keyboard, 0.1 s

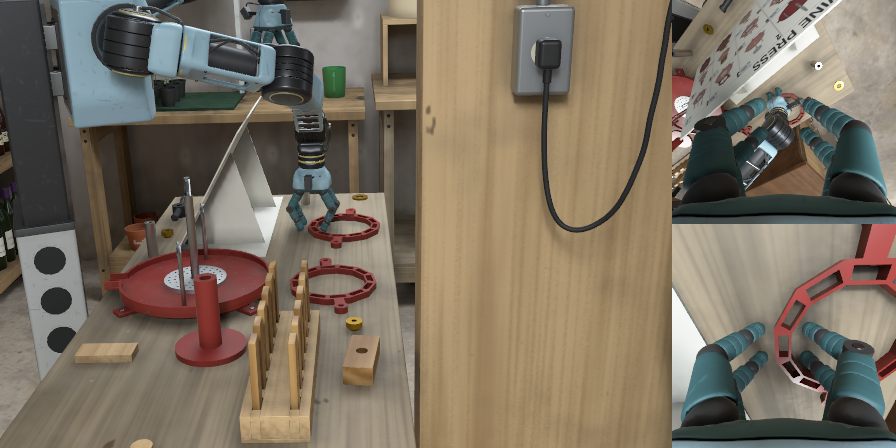R -67 581 1678, 0 100 0, 99 0 -17, 38, tips 19 -27 131, 19 27 131, -19 27 131, -19 -27 131. L -143 236 1762, 0 100 0, 63 0 78, 38, tips 19 27 131, 19 -27 131, -19 -27 131, -19 27 131. Base. Camera 596, -1 33 94, 100 3 0

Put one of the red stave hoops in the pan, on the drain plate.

R> x1
